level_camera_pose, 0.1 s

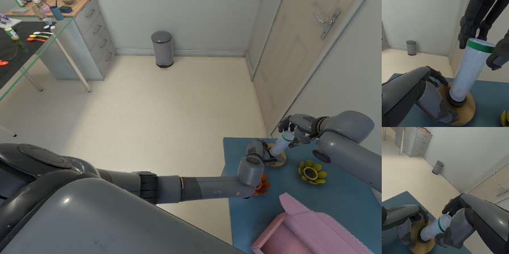R 354 544 340, 0 100 -1, -11 1 99, 49, tips 17 13 124, 26 79 125, 6 79 125, -15 75 121. L 324 673 336, 72 69 9, 19 -6 -98, 43, tips 18 -5 124, 27 -84 125, 6 -45 67, -13 -42 59. Base. Head 25 55. Camera 701, 0 82 58, 100 0 0
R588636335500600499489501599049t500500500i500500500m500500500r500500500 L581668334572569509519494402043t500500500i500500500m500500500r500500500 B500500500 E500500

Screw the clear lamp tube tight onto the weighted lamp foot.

R589636336500600499455501589053t500499500i500501500m500502500r499506500 L580672334570571507519491402028t498493500i499506500
